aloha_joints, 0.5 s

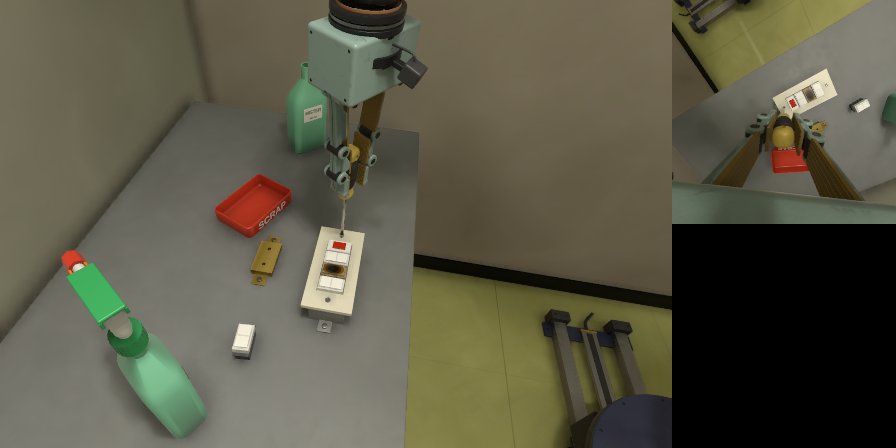R joints 11 54 79 0 47 26, 942 -181 211, 0 -1 -100, 59 81 0, 31. Torso joints 205. Base. Camera 903 312 631, 8 -67 -74, -98 -17 5
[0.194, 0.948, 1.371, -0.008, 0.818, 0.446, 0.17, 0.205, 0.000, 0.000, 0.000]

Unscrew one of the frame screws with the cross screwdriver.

[0.197, 0.950, 1.370, -0.011, 0.820, -0.383, 0.00, 0.205, 0.000, 0.000, 0.000]
